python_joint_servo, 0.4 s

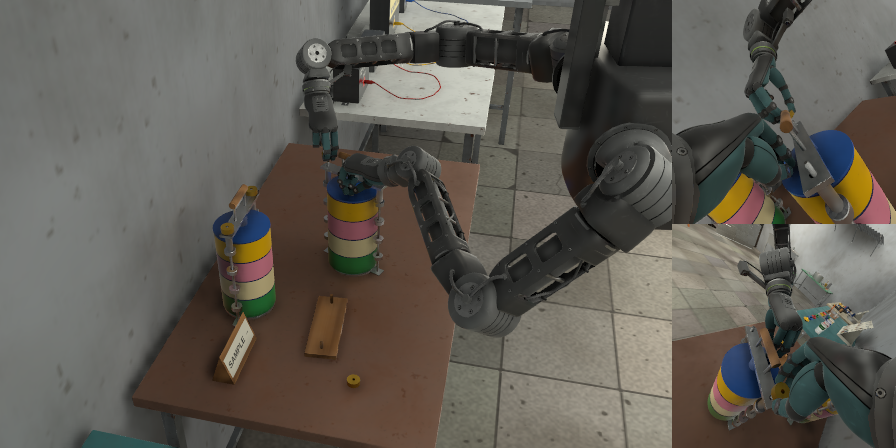R joints 73 48 -72 73 114 -86 -81, 569 -260 294, 0 0 -100, -24 97 0, 20, tips 14 27 124, 24 62 125, 6 62 125, -10 43 56. L joints 38 6 -67 99 -5 -60 48, 511 -177 247, 38 -24 -89, -76 46 -45, 0, tips 15 -41 124, 24 -50 125, 6 -50 125, -10 -41 60. Torso joints 408. Base. Camera 430 1193 1125, 7 -81 -58, -100 -8 -1
right.servo_j([1.280, 0.832, -1.249, 1.272, 1.990, -1.500, -1.417])
right.gripper.move(0.020)
right.move_thumb(0.014, 0.027, 0.124)
right.move_index(0.024, 0.062, 0.125)
right.move_middle(0.006, 0.062, 0.125)
right.move_ring(-0.010, 0.043, 0.056)
left.servo_j([0.667, 0.105, -1.162, 1.735, -0.092, -1.044, 0.842])
left.gripper.move(0.000)
left.move_thumb(0.015, -0.041, 0.124)
left.move_index(0.024, -0.050, 0.125)
left.move_middle(0.006, -0.050, 0.125)
left.move_ring(-0.010, -0.041, 0.060)
torso.move(0.408)
base.move(0.000, 0.000, 0.000)

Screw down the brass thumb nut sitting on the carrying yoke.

right.servo_j([1.263, 0.830, -1.250, 1.268, 1.984, -1.489, -1.428])
right.gripper.move(0.005)
right.move_thumb(0.015, 0.042, 0.120)
right.move_index(0.022, 0.054, 0.123)
right.move_middle(0.006, 0.056, 0.123)
left.move_thumb(0.015, -0.045, 0.123)
left.move_index(0.023, -0.049, 0.125)
left.move_middle(0.006, -0.048, 0.125)
